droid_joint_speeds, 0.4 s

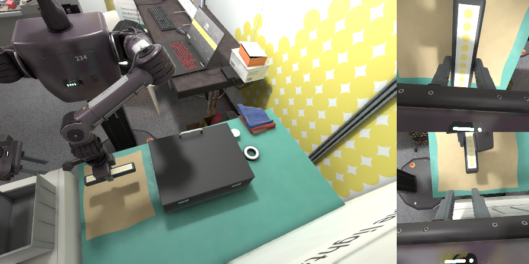R joints 100 68 -83 119 -76 29 59, 419 -170 240, 0 50 -86, 100 0 0, 28. L joints 110 9 -115 97 -66 17 87, 447 -5 111, 0 0 -100, -100 0 0, 38. Torso joints 680. Base. Camera 846 170 848, -52 25 -82, 37 93 6

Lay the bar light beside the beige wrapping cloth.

[0.00, 0.00, 0.00, 0.00, 0.00, 0.00, 0.00, 0.74, -0.21, -0.08, -0.10, -0.11, 0.11, -0.18, -0.02, 0.75, 0.000, 0.000, 0.000, 0.000]
